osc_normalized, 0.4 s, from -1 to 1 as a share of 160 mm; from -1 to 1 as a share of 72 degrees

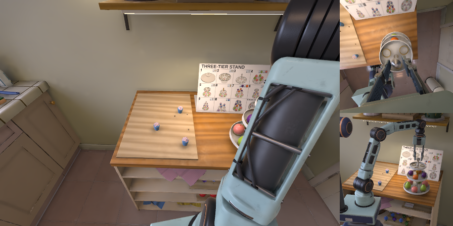R 377 -365 325, 0 0 -100, -7 -100 0, 40. Base. Camera 3 122 620, 73 -11 -67, -15 -99 0

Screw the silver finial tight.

[-0.002, -0.001, 0.001, 0.007, 0.002, 0.701, 0.42, 0.000, 0.000, 0.000]
